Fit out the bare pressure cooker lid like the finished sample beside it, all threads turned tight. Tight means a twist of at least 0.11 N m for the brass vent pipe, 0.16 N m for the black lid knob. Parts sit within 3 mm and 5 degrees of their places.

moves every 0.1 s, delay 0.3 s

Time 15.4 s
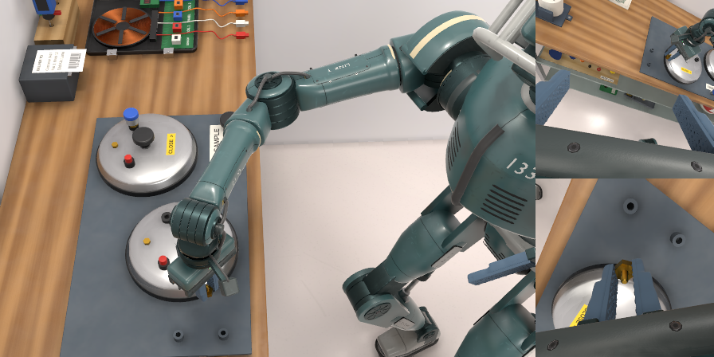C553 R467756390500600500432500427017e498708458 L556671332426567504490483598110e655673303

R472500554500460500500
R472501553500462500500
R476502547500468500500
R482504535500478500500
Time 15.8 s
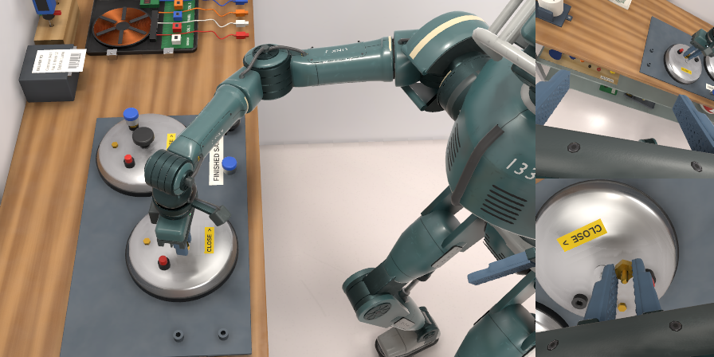C553 R454755416500600500491500400017e497708476 L556671332426567504490483598110e655673303

R489504521501487500500
R495502509
hold
hold
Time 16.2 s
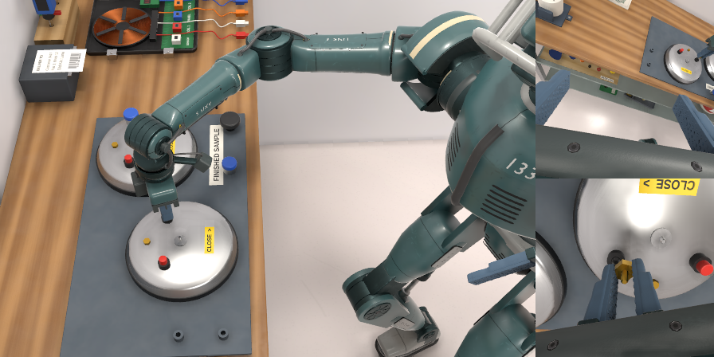C553 R446756433500600499529499404017e498706487 L556671332426567504490483598110e655673303

hold
R501505500
R501509500
R501510501
R501508500
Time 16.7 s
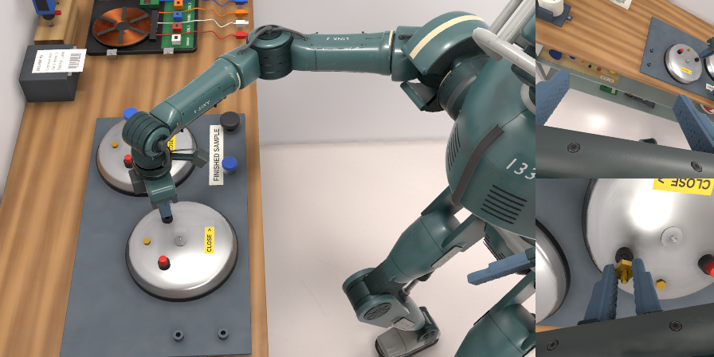C553 R444757435500600500533500406017e498706487 L556671332426567504490483598110e655673303

R501507500
R500507500
R500505499499500500500
hold
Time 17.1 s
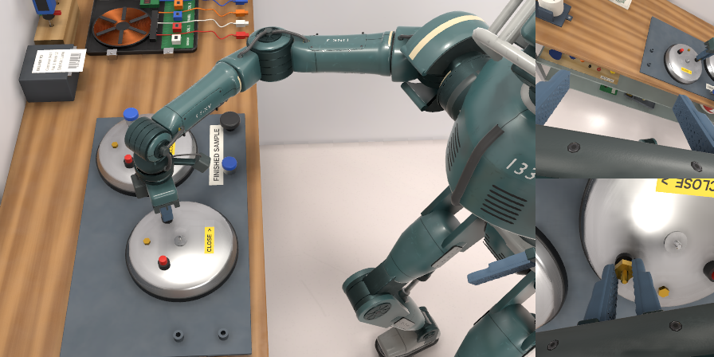C553 R445761436500600501533501406017e498708488 L556671332426567504490483598110e655673303

hold
R500505500500523500500
R500505500500545500500
R500505500500555500500
